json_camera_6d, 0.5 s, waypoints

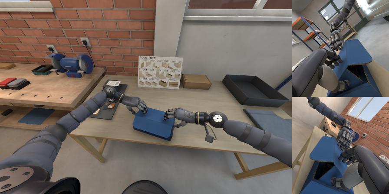R 142 146 559, -45 50 74, -80 -60 -8, 53, tips 17 13 124, 21 82 125, 4 82 125, -13 81 121, -27 84 110. L -36 103 606, 47 73 50, -84 20 50, 52, tips 15 -14 124, 21 -82 125, 4 -80 125, -12 -78 122, -27 -79 109. Base. Head 11 43. Camera 616, 0 -73 -68
{"right": {"position": [0.142, 0.146, 0.559], "rotation": [-0.402, 0.626, -0.668, -0.800, -0.595, -0.076], "gripper": 0.053, "thumb": [0.017, 0.013, 0.124], "index": [0.021, 0.082, 0.125], "middle": [0.004, 0.082, 0.125], "ring": [-0.013, 0.081, 0.121], "little": [-0.027, 0.084, 0.110]}, "left": {"position": [-0.036, 0.103, 0.606], "rotation": [-0.267, 0.659, -0.703, -0.842, 0.196, 0.503], "gripper": 0.052, "thumb": [0.015, -0.014, 0.124], "index": [0.021, -0.082, 0.125], "middle": [0.004, -0.080, 0.125], "ring": [-0.012, -0.078, 0.122], "little": [-0.027, -0.079, 0.109]}, "base": [0.000, 0.000, 0.000], "head": [0.200, 0.751]}

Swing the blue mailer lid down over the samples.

{"right": {"position": [0.139, 0.168, 0.563], "rotation": [-0.401, 0.627, -0.668, -0.906, -0.381, 0.186], "gripper": 0.053, "thumb": [0.015, 0.014, 0.124], "index": [0.021, 0.079, 0.125], "middle": [0.004, 0.082, 0.125], "ring": [-0.013, 0.081, 0.122], "little": [-0.027, 0.084, 0.110]}, "left": {"position": [-0.042, 0.124, 0.611], "rotation": [-0.270, 0.656, -0.705, -0.952, -0.073, 0.297], "gripper": 0.043, "thumb": [0.015, -0.019, 0.124], "index": [0.021, -0.077, 0.125], "middle": [0.004, -0.077, 0.125], "ring": [-0.012, -0.072, 0.122], "little": [-0.027, -0.075, 0.109]}, "base": [0.000, 0.000, 0.000], "head": [0.200, 0.751]}
